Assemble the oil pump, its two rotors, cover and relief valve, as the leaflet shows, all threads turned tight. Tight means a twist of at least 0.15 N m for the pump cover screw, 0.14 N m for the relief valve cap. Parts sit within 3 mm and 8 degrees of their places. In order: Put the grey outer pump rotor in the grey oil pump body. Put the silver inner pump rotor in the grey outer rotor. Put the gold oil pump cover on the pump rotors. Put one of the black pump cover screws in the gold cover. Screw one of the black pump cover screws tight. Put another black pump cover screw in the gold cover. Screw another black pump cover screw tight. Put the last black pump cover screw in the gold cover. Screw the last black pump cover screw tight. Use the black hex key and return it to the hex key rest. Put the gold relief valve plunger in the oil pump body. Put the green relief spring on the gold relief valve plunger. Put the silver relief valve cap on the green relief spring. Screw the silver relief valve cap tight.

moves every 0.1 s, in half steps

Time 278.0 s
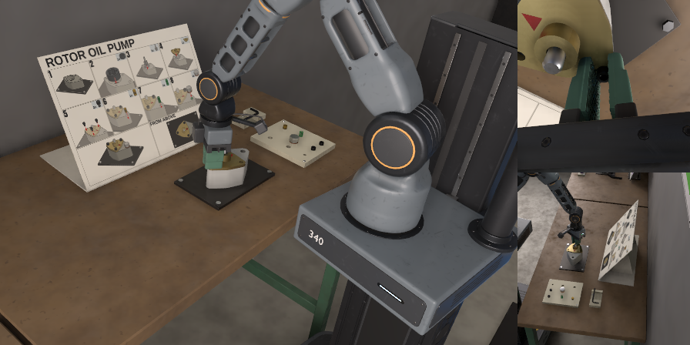C532 R495666511500600500528500404012e534545485

hold
R498500501500504500500
hold
hold
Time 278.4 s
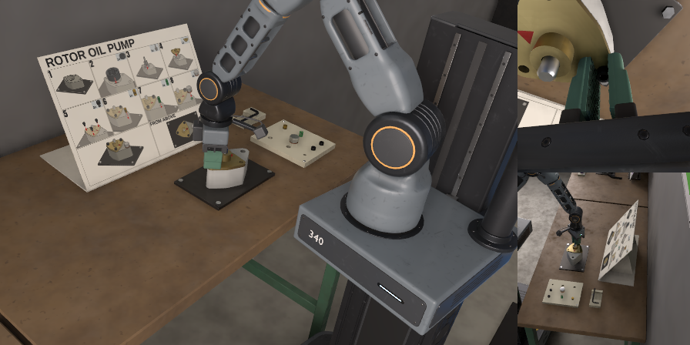C532 R495666511500600500508500400012e534545485

R498500501500500500510
R498500501500500500504
hold
hold
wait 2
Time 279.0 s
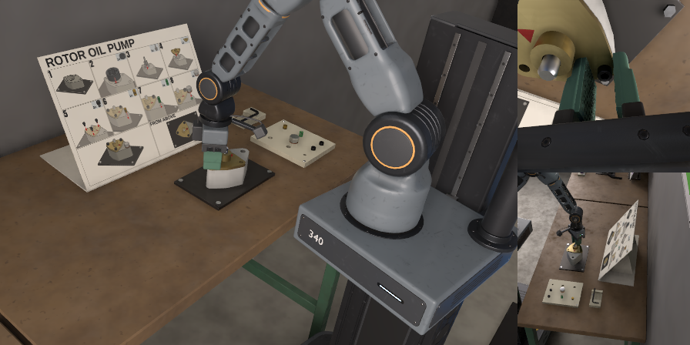C532 R494666511500600500508500400020e534545485

hold
hold
R500486500
R502470499
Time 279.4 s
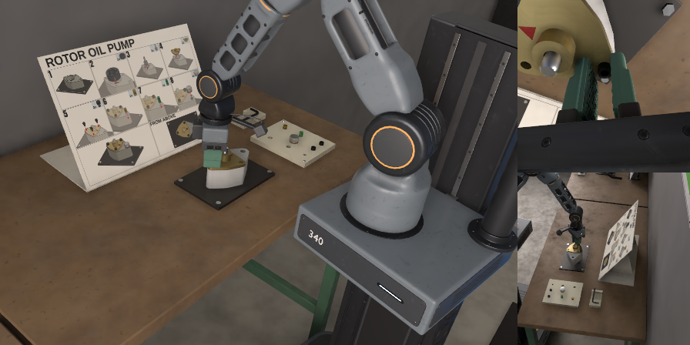C532 R494664512500600500508500400016e534545484

R504446502
R511430507500498500508
R529426523500490500500
R552440538500476500500
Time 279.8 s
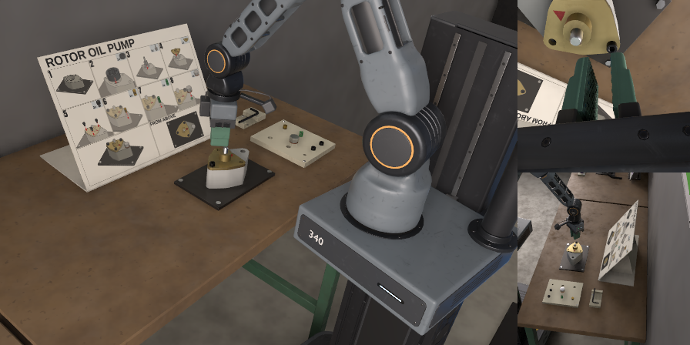C532 R499650515500600500513500401016e543538480

R570462554500452500500
R579482562502428499500
R583500564502412499500
R585510565502404499500
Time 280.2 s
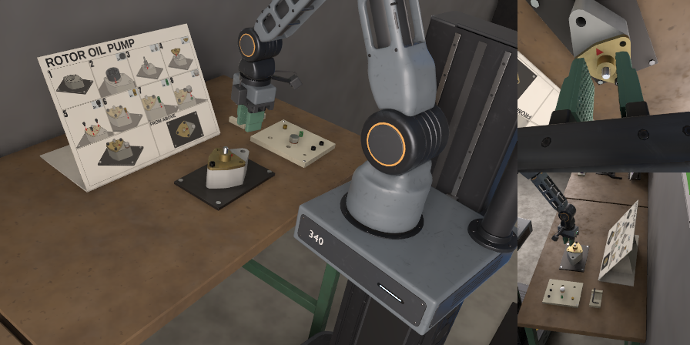C532 R515647527499600500563500422024e553535482

R585518565502400499500
R583524564502400499500
R583530564502400499500
R583532564502400499500
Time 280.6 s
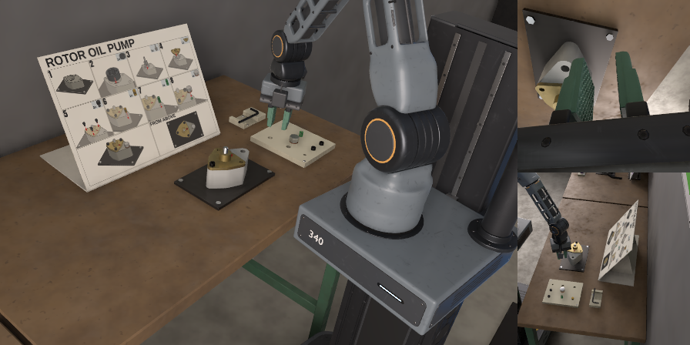C532 R533652541499600500599501484024e558536490

R580536563503400497500
R579538562503400497500
R578540560502400499500
R577544559502402499500
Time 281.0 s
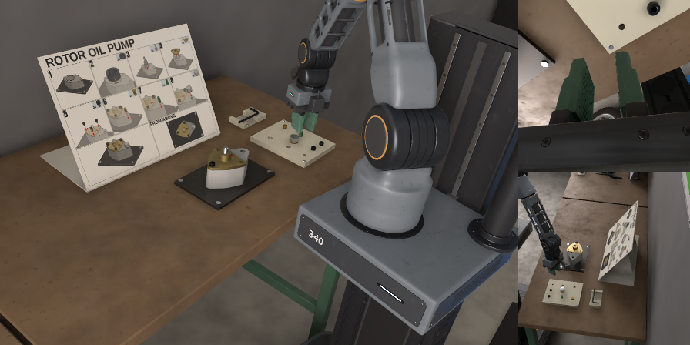C532 R547658552499600500589501546024e563542501

R566542552502408499500
R553538542502416499500
R534530526502438499500
R520522515502462499500
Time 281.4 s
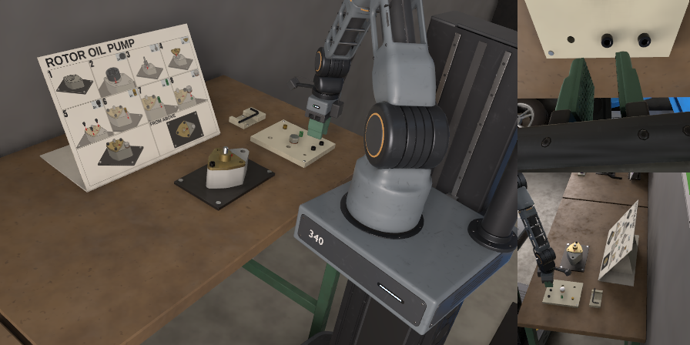C532 R559666561499600499548501588024e567548510

R508512506502482499500
hold
hold
hold
R497508500
